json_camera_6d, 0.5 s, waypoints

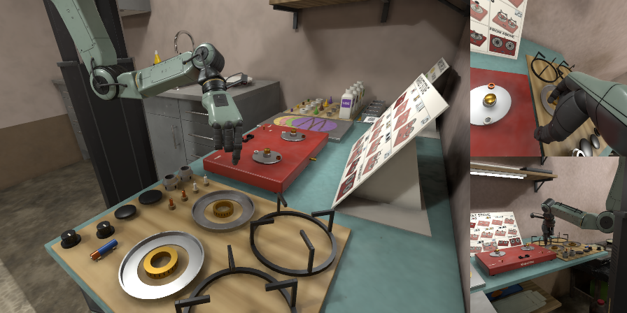R -10 -9 656, 4 90 43, 27 40 -87, 44, tips 20 9 149, 20 92 150, 8 52 90, -14 49 79. Base. Camera 373, -4 -90 -43
{"arm": {"position": [-0.010, -0.009, 0.656], "rotation": [0.962, -0.153, 0.226, 0.270, 0.403, -0.874], "gripper": 0.044, "thumb": [0.020, 0.009, 0.149], "index": [0.020, 0.092, 0.150], "middle": [0.008, 0.052, 0.090], "ring": [-0.014, 0.049, 0.079]}, "base": [0.000, 0.000, 0.000]}

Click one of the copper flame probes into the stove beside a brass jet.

{"arm": {"position": [-0.083, 0.030, 0.624], "rotation": [0.812, -0.279, 0.512, 0.582, 0.325, -0.745], "gripper": 0.018, "thumb": [0.019, 0.030, 0.149], "index": [0.021, 0.078, 0.150], "middle": [0.008, 0.052, 0.090], "ring": [-0.014, 0.049, 0.079]}, "base": [0.000, 0.000, 0.000]}
